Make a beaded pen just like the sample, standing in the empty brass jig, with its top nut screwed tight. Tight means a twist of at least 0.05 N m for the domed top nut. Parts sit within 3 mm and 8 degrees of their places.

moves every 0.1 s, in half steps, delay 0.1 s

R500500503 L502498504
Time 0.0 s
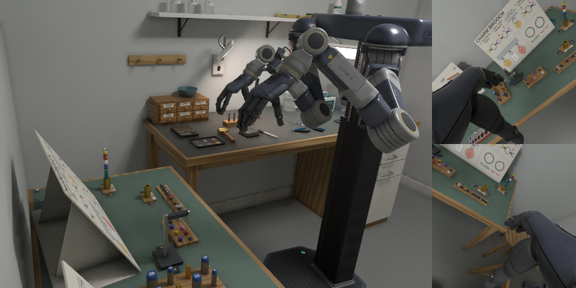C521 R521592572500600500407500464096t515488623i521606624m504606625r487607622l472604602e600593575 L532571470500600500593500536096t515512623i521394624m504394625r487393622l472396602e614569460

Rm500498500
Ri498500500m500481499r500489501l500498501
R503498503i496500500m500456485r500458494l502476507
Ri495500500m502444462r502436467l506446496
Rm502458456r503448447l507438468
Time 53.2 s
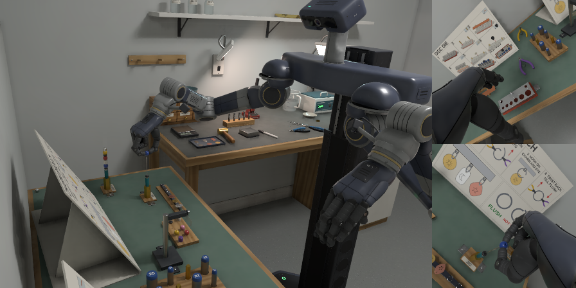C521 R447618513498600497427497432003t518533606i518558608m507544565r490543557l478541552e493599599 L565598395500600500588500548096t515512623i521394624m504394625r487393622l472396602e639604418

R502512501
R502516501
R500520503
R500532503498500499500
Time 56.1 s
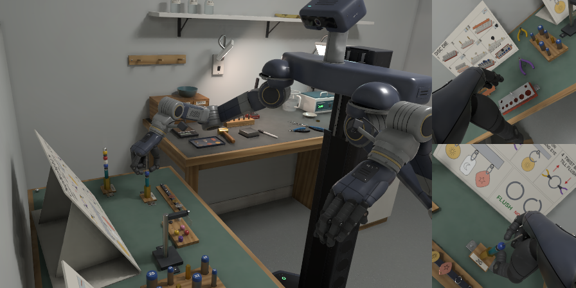C521 R447632513501600492427496432011t518528607i517565608m507543574r490540566l478540558e499609601 L565598395500600500588500548096t515512623i521394624m504394625r487393622l472396602e639604418

R503422500l501499501
R509428492507498501500e466444484
R521442479514494502500t500501500
R539472454511488502500
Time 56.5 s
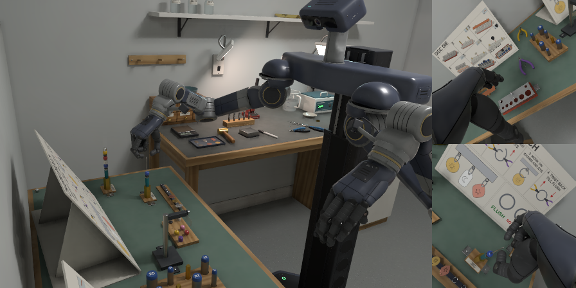C521 R448617511501600496428498431011t518528607i517565608m507543574r490540566l479539559e493600599 L565598396500600500588500548096t515512623i521394624m504394625r487393622l472396602e639604418

R556504435504484501500
R560532433502486501500e491512461
R555552439500488500500e497522466
R552560442498488499500e503530466
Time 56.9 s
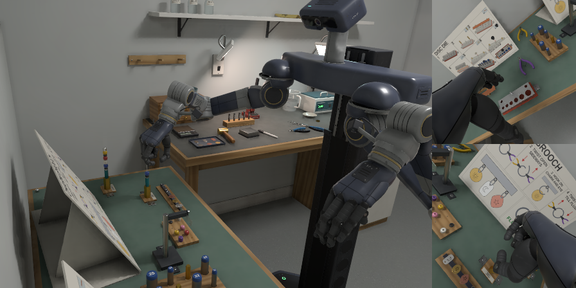C521 R460620498500600500435500424010t518529607i517565608m507543574r490540566l479539559e489597590 L565598395500600500588500548096t515512623i521394624m504394625r487393622l472396602e639604418

R548564444500486500500e506532466
R547568445499486502500e507532467
R547568448497488500500
R538554459498490499500
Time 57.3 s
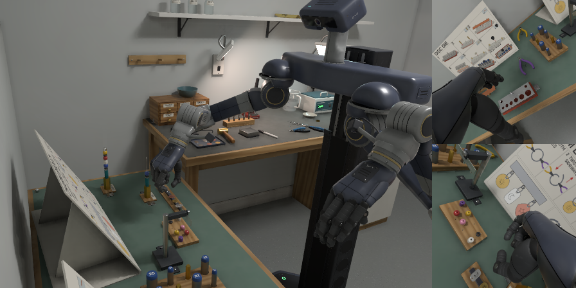C521 R470635485500600500443500418010t518529607i517565608m507543574r490540566l479539559e490604583 L565598395500600500588500548096t515512623i521394624m504394625r487393622l472396602e639604418

R528538471500494500500
R515520486
hold
hold
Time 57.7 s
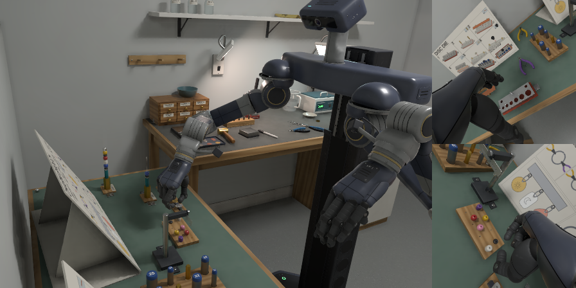C521 R475642479500600500446500416010t518529607i517565608m507543574r490540566l479539559e491609578 L565598395500600500588500548096t515512623i521394624m504394625r487393622l472396602e639604418

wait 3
R500498503
hold
hold
R504516501
R508536497500498500500
R508546497
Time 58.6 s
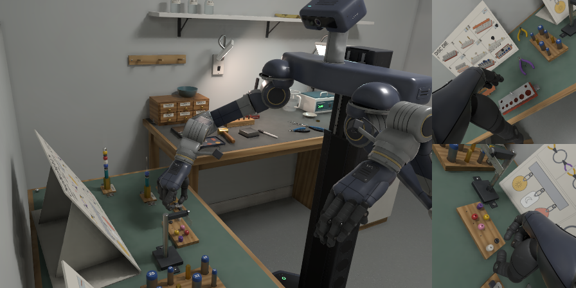C521 R476645479500600500447500415010t518529607i517565608m507543574r490540566l479539559e492609578 L565598395500600500588500548096t515512623i521394624m504394625r487393622l472396602e639604418

R507546498499500502500e511518502
R504536501
R503522503
R502510504
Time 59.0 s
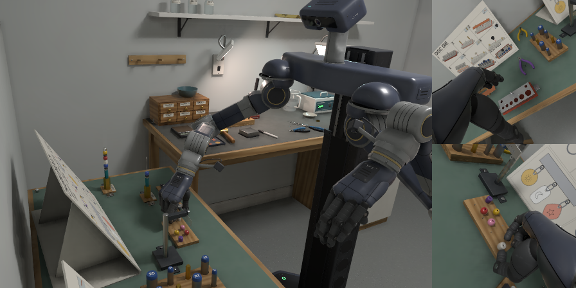C521 R477654478500600500447500415010t518529607i517565608m507543574r490540566l479539559e494613578 L565598395500600500588500548096t515512623i521394624m504394625r487393622l472396602e639604418

R500502503
hold
Rt500504500i501496500
Ri501495500
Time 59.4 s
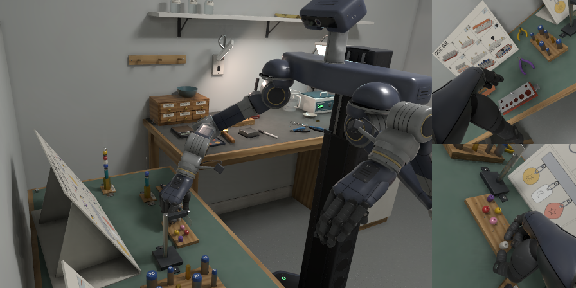C521 R477654478500600500447500415009t518530607i518564608m507543574r490540566l479539559e495614579 L565598395500600500588500548096t515512623i521394624m504394625r487393622l472396602e639604418

hold
Rt500503500i500495500
Ri500495500
Ri500497500
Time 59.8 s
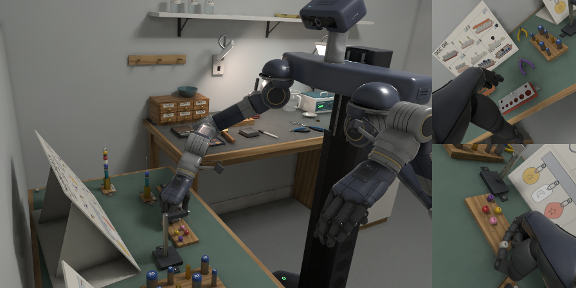C521 R477655478500600500447500415003t518533607i518559608m507543574r490540566l479539559e495614579 L565598395500600500588500548096t515512623i521394624m504394625r487393622l472396602e639604418

Rt500499499i500499499
Rt500502497i500497497m500500497r500500497l500500498
hold
Rt501504498i501496499m500500497r500500497l501500497
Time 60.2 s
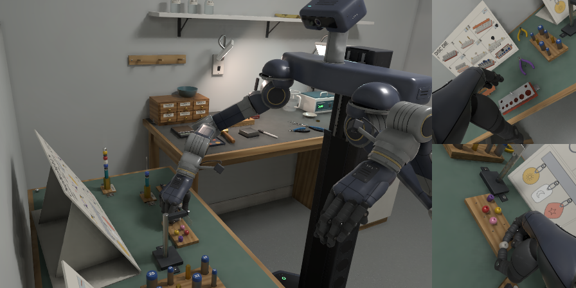C521 R477655478500600500447500415003t518533606i518558607m507543572r490540565l479539558e495614579 L565598395500600500588500548096t515512623i521394624m504394625r487393622l472396602e639604418

Rm500500497r500500497
Rm500500497r500500497l501501498
Rt500503499m500500497r500500497l500500498
R500496503i500496498m500500497r500500497l500500498
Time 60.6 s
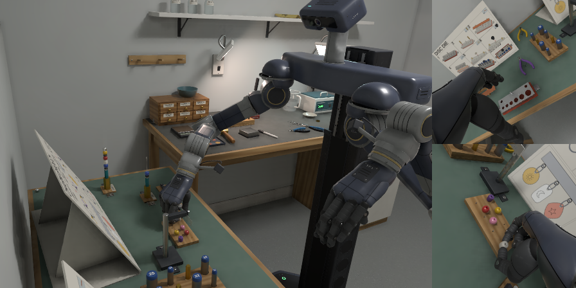C521 R477655478500600500447500415002t518534606i519558608m507544568r490540561l479540556e495614579 L565598395500600500588500548096t515512623i521394624m504394625r487393622l472396602e639604418

R500484503
R500470503m500501498r500501498l500501498
R494450510
R485432521
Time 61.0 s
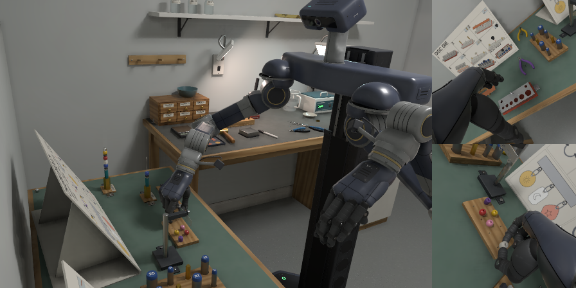C521 R476648479500600500447500415002t518534606i518558608m507544565r491541558l479540553e493612579 L565598395500600500588500548096t515512623i521394624m504394625r487393622l472396602e639604418

R472422536m500500499r499501499l500501499e480458523
R460418550
R453418557
R452420559
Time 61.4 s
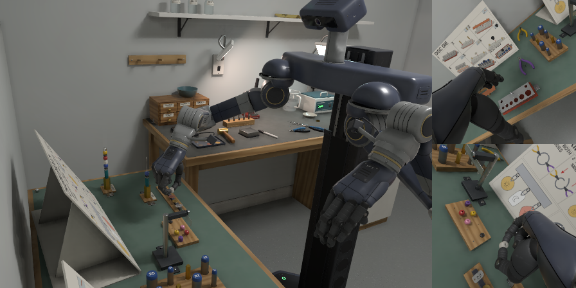C521 R469632487499600500447499415002t518534606i518558608m507544565r490541557l478541552e490605583 L565598395500600500588500548096t515512623i521394624m504394625r487393622l472396602e639604418

R448426564
R444436568e496462539
R440450573
R436464574
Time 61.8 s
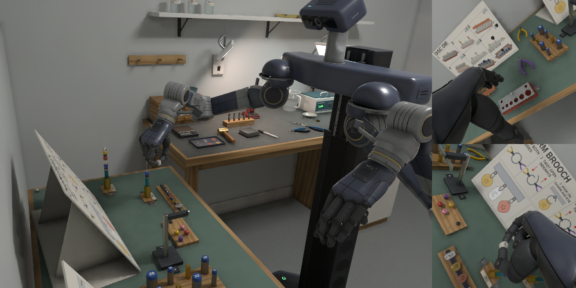C521 R457617501500600500447499415002t518534606i518558608m507544564r490541557l478541552e489597592 L565598395500600500588500548096t515512623i521394624m504394625r487393622l472396602e639604418

R445480564
R461492548
R481498526
hold
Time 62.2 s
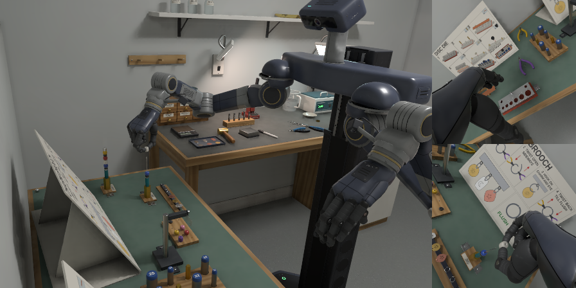C521 R446614513500600500447499415002t518534606i518558608m507544564r490541557l478541552e491595598 L565598396500600500588500548096t515512623i521394624m504394625r487393622l472396602e639604418

R502498501
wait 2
R502500501
hold
R503502500
hold
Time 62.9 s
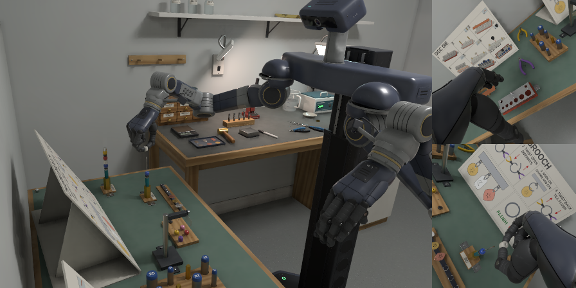C521 R446613513500600500447500415002t518534606i518558608m507544564r490541557l478541552e491595599 L565598395500600500588500548096t515512623i521394624m504394625r487393622l472396602e639604418

hold
hold
R504512498
R505524497497500500500t500502499i501495497r500501500e506512502
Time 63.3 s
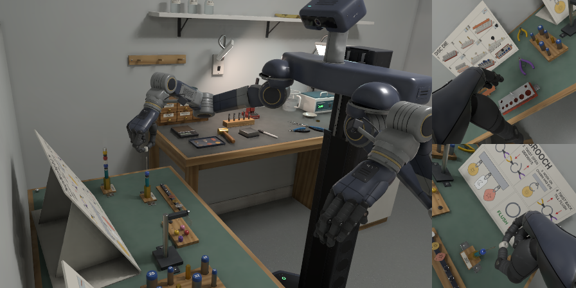C521 R446614513500600500447500415002t518534606i518558608m507544564r490541557l478541552e491596599 L565598395500600500588500548096t515512623i521394624m504394625r487393622l472396602e639604418

R504522498
R503514503
R503510503
R502510501
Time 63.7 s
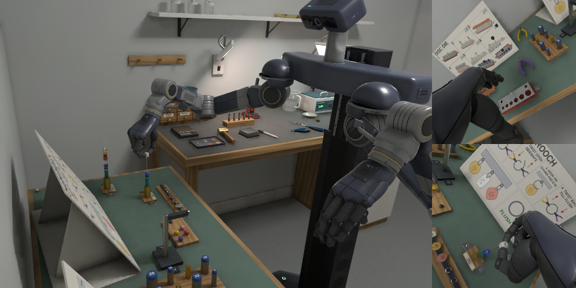C521 R447619513500600499447499415002t518534606i518557608m507544564r490542557l478541552e492598599 L565598395500600500588500548096t515512623i521394624m504394625r487393622l472396602e639604418

R502518501
R502528501498500499500
R500540503495500493500
R500548503495500490500
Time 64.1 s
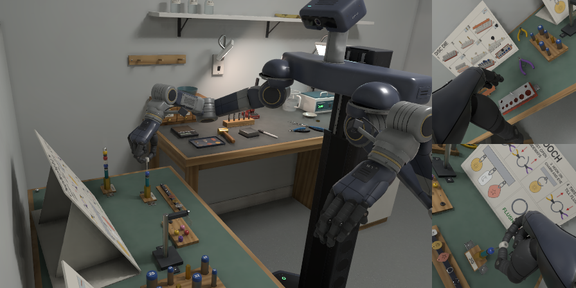C521 R447624512501600498447499415002t518534606i518557608m507544564r490542557l478541552e494601599 L565598395500600500588500548096t515512623i521394624m504394625r487393622l472396602e639604418

R502540504495500493500
R503526503
R502512501
hold
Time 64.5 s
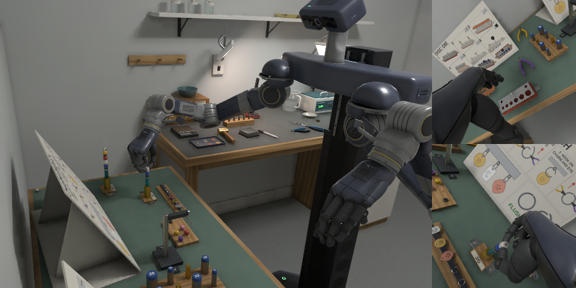C521 R447632513505600495447498415002t518534606i518557607m507544564r490542557l478541552e497607600 L565598395500600500588500548096t515512623i521394624m504394625r487393622l472396602e639604418

hold
hold
Rt500501500i500498499
Rt500500501i500499500
Rt500498500i500501500
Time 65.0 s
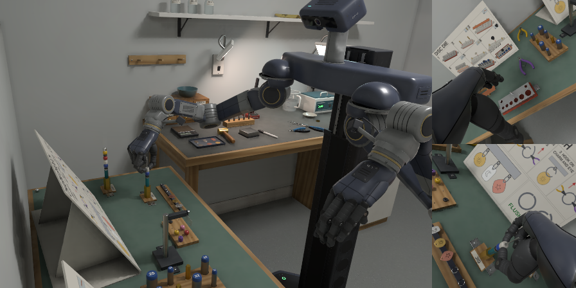C521 R447632512505600495447498415002t518534606i518557607m507544564r490542557l478541552e497607599 L565598395500600500588500548096t515512623i521394624m504394625r487393622l472396602e639604418

Rt500497501i500503500
Rt500496501i499504500
Rt500496500i499504500
Rt500499499i499504500m500499503r500500502l500499502
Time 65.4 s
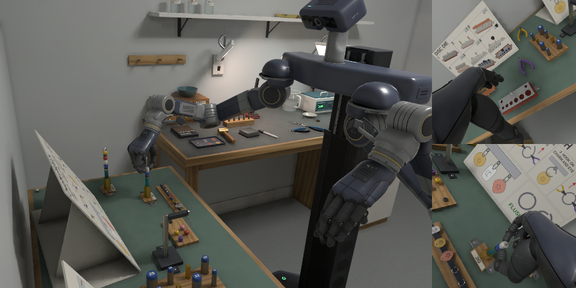C521 R447632513505600495447499415007t518531607i518560608m507544564r490542557l478541552e497607599 L565598395500600500588500548096t515512623i521394624m504394625r487393622l472396602e639604418

Rt500500499m500500506r500500504
Rr500499504l500498505
Ri500501500m499500506
Rr500500502l500500503
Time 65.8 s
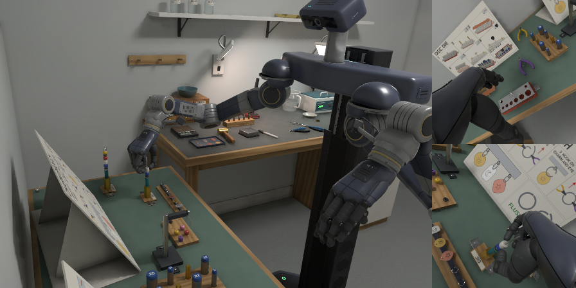C521 R447632513505600495447498415010t518529606i518564608m507544569r490542561l478540555e497607599 L565598395500600500588500548096t515512623i521394624m504394625r487393622l472396602e639604418

Rm500500503r500500502l501500502
Rr500500502l501500502
R502488501m500500501r500500502e493486502
R502468501l500500501
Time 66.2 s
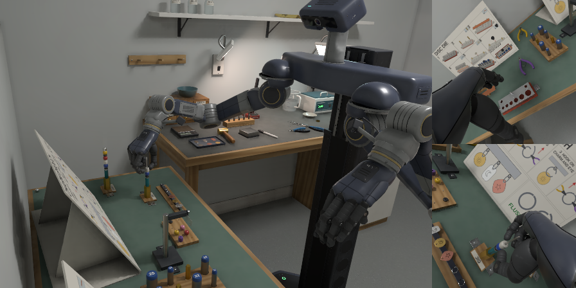C521 R447632512505600495447499415010t518529606i518565608m507544573r490541564l479539559e496606600 L565598395500600500588500548096t515512623i521394624m504394625r487393622l472396602e639604418

R502446501r500499501l500500501
R502428501r500499501
R512432489503504503500
R527452468509510508500r500499501
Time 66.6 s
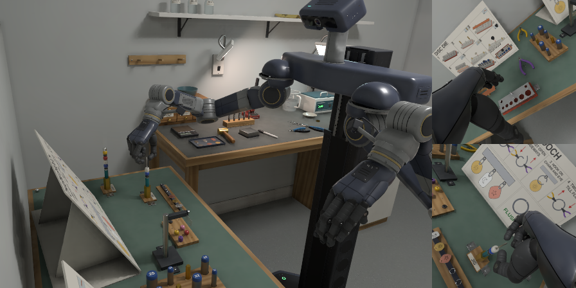C521 R447621512505600495447498415010t518529606i518565608m506543574r490541565l478539560e494601599 L565598395500600500588500548096t515512623i521394624m504394625r487393622l472396602e639604418

R541474446509516508500e473464467
R554496431505520504500e477478456
R558516426502518501500e482494445
R557532428500516500500e487506441
